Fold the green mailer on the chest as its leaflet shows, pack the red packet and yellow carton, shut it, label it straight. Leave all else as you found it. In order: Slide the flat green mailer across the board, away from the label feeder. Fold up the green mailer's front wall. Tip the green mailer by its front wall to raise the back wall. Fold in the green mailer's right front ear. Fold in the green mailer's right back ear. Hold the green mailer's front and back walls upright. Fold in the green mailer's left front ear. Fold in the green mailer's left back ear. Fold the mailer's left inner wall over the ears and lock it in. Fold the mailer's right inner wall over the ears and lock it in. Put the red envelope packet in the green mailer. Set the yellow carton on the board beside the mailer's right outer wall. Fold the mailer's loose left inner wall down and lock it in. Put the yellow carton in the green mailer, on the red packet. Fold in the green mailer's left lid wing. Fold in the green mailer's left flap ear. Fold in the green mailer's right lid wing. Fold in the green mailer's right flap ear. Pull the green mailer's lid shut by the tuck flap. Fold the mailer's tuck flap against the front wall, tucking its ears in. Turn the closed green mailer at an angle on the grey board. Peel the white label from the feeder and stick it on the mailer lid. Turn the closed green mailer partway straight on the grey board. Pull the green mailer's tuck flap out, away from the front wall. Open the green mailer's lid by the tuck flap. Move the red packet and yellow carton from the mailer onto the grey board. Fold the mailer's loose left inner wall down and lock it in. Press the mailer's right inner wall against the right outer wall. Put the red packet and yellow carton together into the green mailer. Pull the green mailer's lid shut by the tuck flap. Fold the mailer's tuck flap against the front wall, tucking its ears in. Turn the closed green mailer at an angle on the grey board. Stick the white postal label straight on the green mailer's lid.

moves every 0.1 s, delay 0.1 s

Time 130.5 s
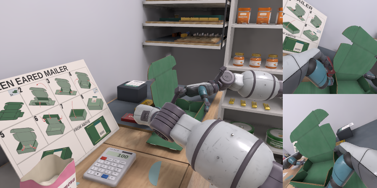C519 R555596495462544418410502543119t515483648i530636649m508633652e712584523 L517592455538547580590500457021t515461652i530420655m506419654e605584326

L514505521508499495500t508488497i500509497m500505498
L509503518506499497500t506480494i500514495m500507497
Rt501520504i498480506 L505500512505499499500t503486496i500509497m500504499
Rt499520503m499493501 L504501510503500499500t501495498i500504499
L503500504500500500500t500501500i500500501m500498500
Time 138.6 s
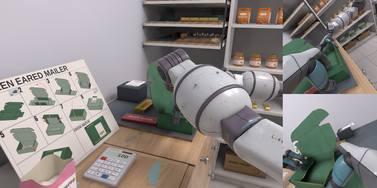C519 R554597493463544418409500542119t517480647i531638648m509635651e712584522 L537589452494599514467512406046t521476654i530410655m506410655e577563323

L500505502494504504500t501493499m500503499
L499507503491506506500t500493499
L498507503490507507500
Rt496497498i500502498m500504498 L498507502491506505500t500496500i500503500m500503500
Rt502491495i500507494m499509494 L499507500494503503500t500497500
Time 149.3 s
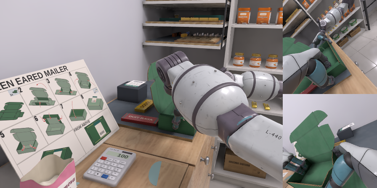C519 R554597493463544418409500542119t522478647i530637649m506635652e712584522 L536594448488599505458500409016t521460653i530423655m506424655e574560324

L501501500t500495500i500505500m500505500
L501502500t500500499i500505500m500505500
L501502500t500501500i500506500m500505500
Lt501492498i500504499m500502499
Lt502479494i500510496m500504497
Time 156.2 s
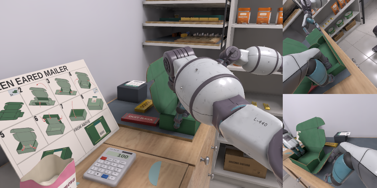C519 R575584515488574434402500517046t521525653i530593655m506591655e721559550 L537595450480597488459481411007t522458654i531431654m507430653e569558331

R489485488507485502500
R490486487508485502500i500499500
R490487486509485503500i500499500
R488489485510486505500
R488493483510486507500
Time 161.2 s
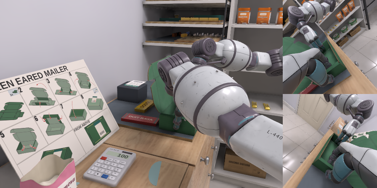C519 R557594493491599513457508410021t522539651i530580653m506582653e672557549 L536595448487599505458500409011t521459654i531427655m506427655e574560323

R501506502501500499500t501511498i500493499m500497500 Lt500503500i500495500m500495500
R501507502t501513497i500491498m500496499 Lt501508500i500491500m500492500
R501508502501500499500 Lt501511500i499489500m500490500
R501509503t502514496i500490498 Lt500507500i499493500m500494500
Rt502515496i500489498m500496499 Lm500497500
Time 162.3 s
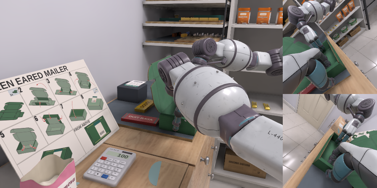C519 R558594493491598515457510410019t521540652i530580653m506581653e672557549 L536595448487599505458500409032t521469653i530416655m506416655e574560323

R501514504t503521493i500485496
hold
R502514505502500498500t503523492m500493498
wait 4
L499501503
L498501504
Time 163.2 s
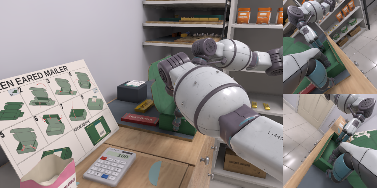C519 R558594493491598515457510410019t521540651i530580653m506581653e672557549 L536595448487599505458500409032t521469653i530416655m506416655e574560323

hold
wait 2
R501514504
R501514504503501498500
R501514503
R501514503504500498500
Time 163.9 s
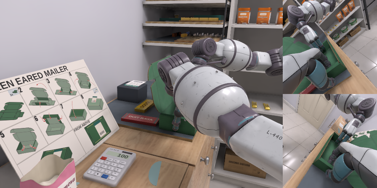C519 R558594493492598516457511411019t521540651i530579653m506581653e672557549 L536595449487599505458500409032t521469653i530416655m506416655e574560324

R501514502507501496500 L499501501
R500515502510502494500
R500515502512502493500
R500516502513502493500
R500516503514502493500
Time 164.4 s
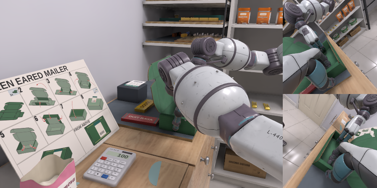C519 R557594492497596527456523413021t521537653i530578653m506579652e665556548 L536595448487599505459500409032t521469653i530416655m506416655e574560324

R501516504514502493500
R501516505514502493500
R501515504513502493500
hold
R500508501505500497500t503523492i499490497m500496499
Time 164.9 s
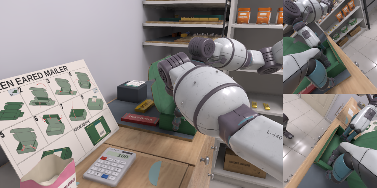C519 R558596493507589544456542421010t521543651i530572651m506574651e657555545 L536595449487599505458500409032t521469653i530416655m506416655e574561324

Rt503522493m500496500
R500506501i499488496
Ri500488496m501496499
hold
L499502500
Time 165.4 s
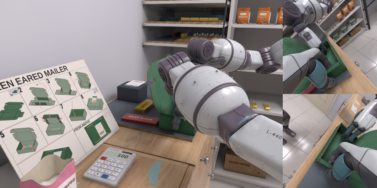C519 R558596493507589546457544421010t521542651i530572651m506574652e656554545 L536595449487599505458500409032t521469653i530416655m506416655e574560324

L500503499
hold
hold
hold
R500504502497500501500t501512496i500494498m500498499
R501502503493499503500t499500500i500499500m500499500
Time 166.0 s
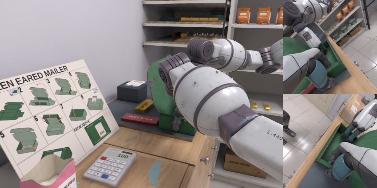C519 R558596493507589546457544421010t521542651i530572651m506574652e657555545 L536595448487599505458500409032t521469653i530416655m506416655e574560323

R502500503490498504500t500499500i500501500m500501500
R502499503490498505500t500499500
R501498503489498505500i500501500m500502500
R502497502489498505500t500502500i500499500m500501500
R502491503488499505500
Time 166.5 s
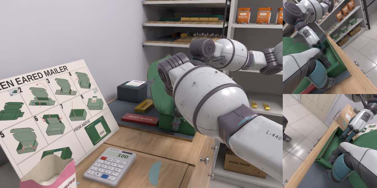C519 R558596494499596529457526414014t521540652i530574652m506575652e666556548 L536595449487599505458500409032t521469653i530416655m506416655e574560324

R502486503487498506500m500499500 L500501500
R501483504487498506500
R501484504486498506500t500501499
R502484503486498506500i500498499
R501485504487498506500t500498501i500507502m499503502
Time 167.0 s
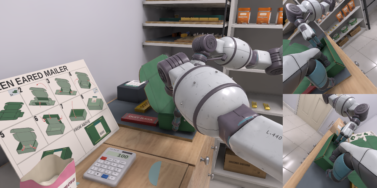C519 R558588494488599507458501409012t521542652i530573652m506575652e676556551 L536595449488599505458500409032t521469653i530416655m506416655e574560324

R501489502t500495502i500508503m499500503
R500495501499500500500
R499498500503500499500i500503501m500496501
R498498500503500498500m500494500
R499497501503501498500m500494500
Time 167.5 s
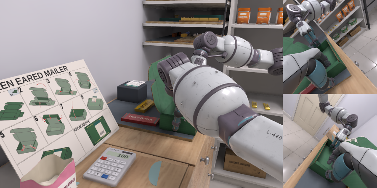C519 R558584495484599500459494409020t521537653i530581655m505574655e676556552 L536595449487599505458500409032t521469653i530416655m506416655e574560324

R500497501503501498500m500494500
R500498500503500499500m500494500
R499498500503500499500t501511497i500492498m501497498
R499498500t500502500i500498500m500498500
Rt500504500i500496500m500499500
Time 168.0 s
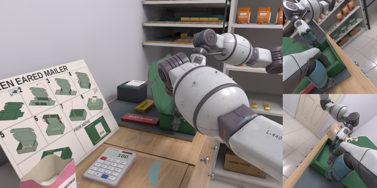C519 R557582496487599506458500409009t521542652i530577654m506565654e674554552 L536595449487599505458500409032t521469653i530416655m506416655e574560324

Ri500498501
Rt500503501i500496500
Rt500504500i500495500
Rt500505500i500495500
R500501500t500505500i500495500
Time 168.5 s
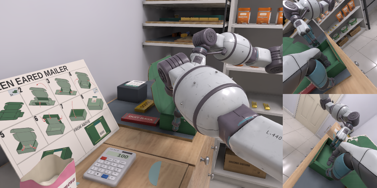C519 R557582496487599506458500409004t521544653i530573655m506564655e674554552 L536595449488599505458500409032t521469653i530416655m506416655e574560324

R499504500t500505500i500495500
R498506500500499500500t500505500i500494500
R498507500500498500500t500503499i500497499m500499499
R498506501t501514495i500491496m501495498
R499508501t503525490i499484493m501492496
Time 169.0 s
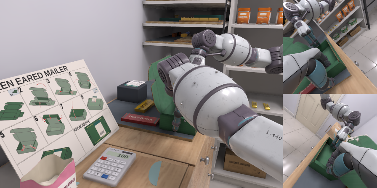C519 R557584496487599505460500408000t521550653i530566655m506564654e674555551 L536595449488599505458500409032t521469653i530416655m506416655e574560324

R500510500
R500511500t502515494i499489496m500497498
R501513501t502509497i500493498m500497500
R501513501t501505499i500496499m500498501
Rt501503499i500497499m500499501
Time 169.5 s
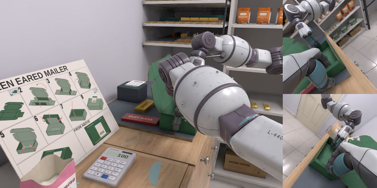C519 R557586495486599505460499408000t520553652i529565654m506561653e674555551 L537595448487599505458500409032t521469653i530416655m506416655e574560324

R500513501
hold
R500511502 L499496501501500500500t500496500i500502500m500503500
R500504502 L499485500502500499500t500495499m500501499
R500496502 L499475499502499499500t500498500i500501500m500501500
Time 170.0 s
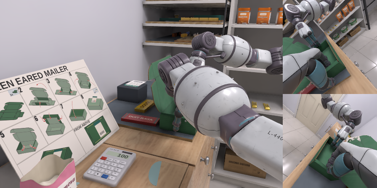C519 R557586495486599506460500408000t520551652i529565654m506560653e674556551 L537595448488599506458500409029t521467653i530417655m506418655e574560323

R500489501 L500469498503499499500
R502484505500500499500t501503499i500498499m500501500 L500472495502499498500t500499500i500501500
R507487515499500498500t501493501i500507501m500509501 L494480484499499496500t500502500i500497500m500497500
R511494526498500496500t501481501i500516501m500520502 L487489474496499494500t500509500i500492500m500492500
R513498532497501495500t501477501i500530501m500533503 L484494469494499493500t500513500i500489500m500489500
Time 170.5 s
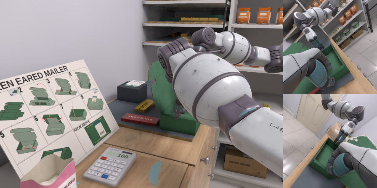C519 R558580499488599505460500408000t521549653i530569655m506566654e675552554 L535582444491599508460503408030t521466653i530416655m506416654e572555319

R509498535497501495500t500477500i500521500m500522500 L479495470494499493500
R498499541497501495500i500512499m500514498 L468497474495499491500
R488500548497501495500m500504498 L458500478496498489500
R482501550498501495500 L452502480496497488500
R479501547498501496500t500501500i500498500m500498500 L450502486496497490500t500501500i500499500m500499500
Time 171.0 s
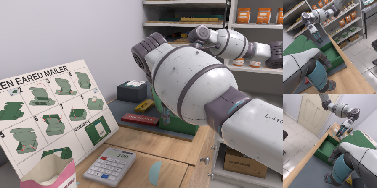C519 R559580520497600499459498409051t522523653i530593655m506594654e674547557 L521580430507600500463502407051t521478653i530407655m506406655e566549320

R471500537t500498500i500502500m500501500 L452501500497498495500t500505500i500495500m500495500
R465500528t500495500i500506500m500505500 L453501515t500508500i500492500m500492500
R460500523t500491500i500510500m500510500 L454502523t500510500i500489500m500490500
R462500521t500499500i500501500m500501500 L457502527499500501500t500511500i500489500m500489500
R468500516t500498500i500501500m500501500 L469503535i500492500
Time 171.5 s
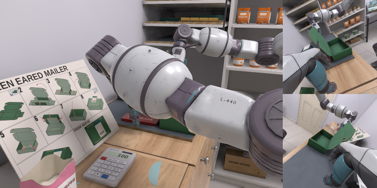C519 R542580536500600497458497409063t521517653i530600655m506600654e656542554 L497581433515599497465503406069t521487653i530397655m506397655e555544340

R475500511t500496500i500503500m500503500 L482503544t500505500
R479499509t500492500i500508500m500508500 L489503549
R482499507t500490500i500510500m500511500e481489496 L494503549
R489500505t500489500i500511500m500511500e489492499 L503506548
Rt500488500i500511500m500511500 L513507547
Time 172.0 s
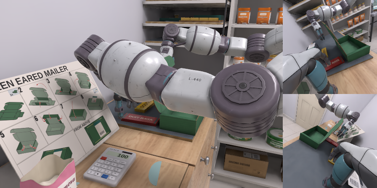C519 R531580542500600498458498409078t521509653i530608655m506608654e645538551 L489582455515599496465502406082t521493653i530391655m506391655e550540363

Rt500488500i500511500m500511500 L518508546
Rt500489500i500510500m500511500 L517505540
Rt500489499i500509500m500511500 L510502525
Rt500490498i500508499m500511499
Rt500490496i500510496m500511497
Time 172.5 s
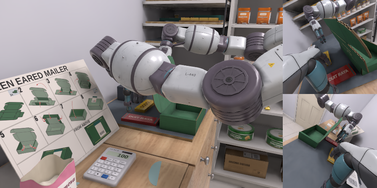C519 R530580542499600498458498409115t521490653i530626655m506626655e646538551 L495585473514599496465501406082t521493653i530391655m506391655e551542373

Rt500489495i500511495m500511496
Rt500488494i500512493m500511494
Rt502488493i500512492m500511493
Rt500489493i500512492m500511492 L501499500
Rt500489493i500512491m500511491 L501499500
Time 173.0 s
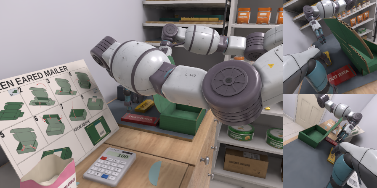C519 R530580542499600498458498409119t522473645i530642646m506643647e646538551 L495585473514599496465501406082t521493653i530391655m506391655e551542373

hold
hold
Rt500498498
hold
L502511502
